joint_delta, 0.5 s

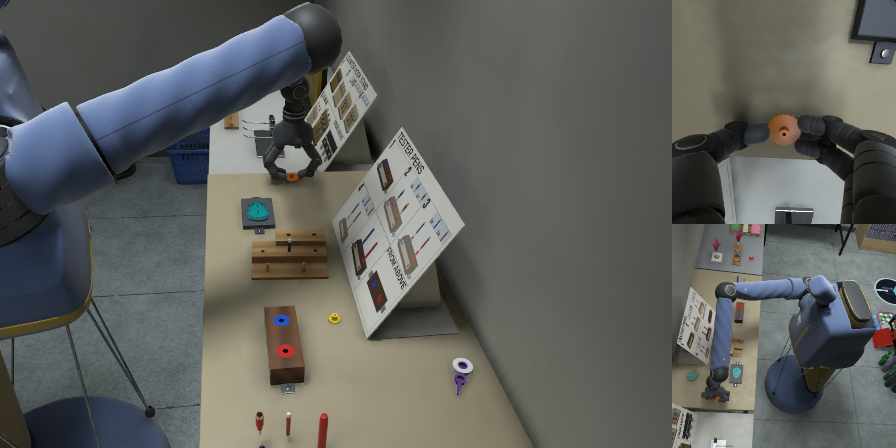R joints 109 -10 -114 83 -65 22 15, 707 292 15, 0 1 -100, -98 20 1, 30, tips 0 -28 159, 15 25 160, -15 24 160. Torso joints 550. Base. Camera 254 -1064 797, 34 77 -55, 93 -36 7

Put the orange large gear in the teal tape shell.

R536557530605490495543485t500505498i500496499m500497499 T501
